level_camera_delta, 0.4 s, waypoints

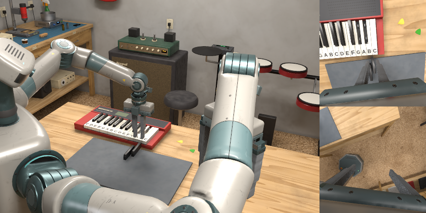R 162 504 672, 0 100 0, 63 0 -78, 128. L -77 833 1410, 0 100 0, 93 0 -36, 24. Base. Camera 1776, 1 44 90, 100 -2 0

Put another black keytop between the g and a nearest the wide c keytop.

R500500500500500500500 L499543497500499500500 B500500500
